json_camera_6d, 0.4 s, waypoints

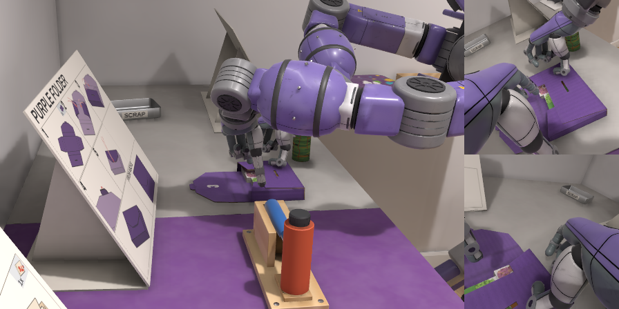R 60 16 1279, -33 93 18, -71 -37 60, 28, tips 17 18 107, 16 78 107, 6 44 75, -10 40 66. L 43 27 1138, 20 91 37, 15 35 -93, 70, tips 16 12 123, 15 -102 125, 6 -43 74, -10 -40 66. Base. Camera 481, 3 -94 -35
{"right": {"position": [0.060, 0.016, 1.279], "rotation": [-0.622, -0.066, -0.780, -0.712, -0.368, 0.598], "gripper": 0.028, "thumb": [0.017, 0.018, 0.107], "index": [0.016, 0.078, 0.107], "middle": [0.006, 0.044, 0.075], "ring": [-0.010, 0.040, 0.066]}, "left": {"position": [0.043, 0.027, 1.138], "rotation": [0.968, -0.242, 0.071, 0.155, 0.346, -0.925], "gripper": 0.070, "thumb": [0.016, 0.012, 0.123], "index": [0.015, -0.102, 0.125], "middle": [0.006, -0.043, 0.074], "ring": [-0.010, -0.040, 0.066]}, "base": [0.000, 0.000, 0.000]}

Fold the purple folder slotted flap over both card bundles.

{"right": {"position": [0.059, 0.019, 1.280], "rotation": [-0.621, -0.060, -0.782, -0.712, -0.374, 0.594], "gripper": 0.031, "thumb": [0.015, 0.014, 0.107], "index": [0.016, 0.078, 0.107], "middle": [0.006, 0.044, 0.075], "ring": [-0.010, 0.040, 0.067]}, "left": {"position": [0.097, 0.048, 1.105], "rotation": [0.987, -0.091, 0.131, 0.154, 0.334, -0.930], "gripper": 0.070, "thumb": [0.015, 0.013, 0.123], "index": [0.015, -0.105, 0.124], "middle": [0.006, -0.043, 0.074], "ring": [-0.010, -0.041, 0.066]}, "base": [0.000, 0.000, 0.000]}
